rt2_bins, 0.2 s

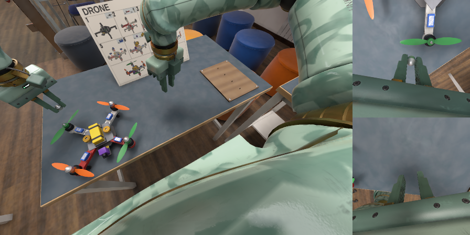R 439 -155 121, 0 0 -100, 36 -93 0, 26. L 545 213 108, 0 0 -100, -54 84 0, 17. Base. Head -29 60. Camera 150 -32 435, 44 -24 -87, -48 -88 0

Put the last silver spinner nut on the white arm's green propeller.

0 128 128 128 128 128 128 195 117 131 132 127 128 155 237 128 128 128 128 128
